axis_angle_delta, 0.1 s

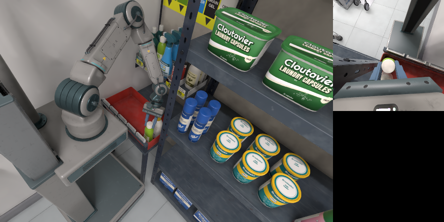R 349 -104 191, -41 -15 -90, -35 94 0, 34. Base. Camera -126 -469 1000, 58 34 -75, 63 -77 14

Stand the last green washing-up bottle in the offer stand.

position: 0.0 0.0 0.3; rotation: 0.12 0.15 0.98 0.1; gripper: 0.0
base: 0.0 0.0 0.0
